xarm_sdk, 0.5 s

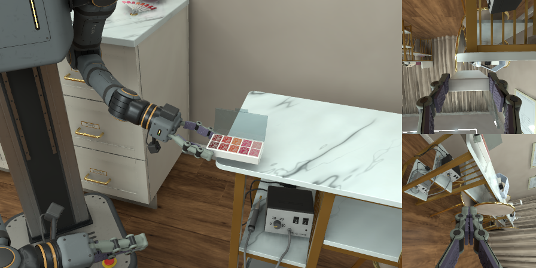R 563 111 316, -11 95 -30, 37 32 87, 0. L 368 364 329, 65 69 -32, -73 68 0, 64. Camera 1045 -8 881, -74 38 -56, 45 89 1
right.set_servo_cartesian([562.6, 111.2, 315.7, 109.3, -22.9, 179.0])
right.set_gripper_position(0)
left.set_servo_cartesian([368.1, 364.4, 329.1, -179.8, 71.6, -133.1])
left.set_gripper_position(513)

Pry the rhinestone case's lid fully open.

right.set_servo_cartesian([511.0, 90.8, 268.4, 128.6, -68.6, 154.1])
right.set_gripper_position(1)
left.set_servo_cartesian([337.6, 378.6, 303.2, -181.1, 71.6, -129.0])
left.set_gripper_position(421)
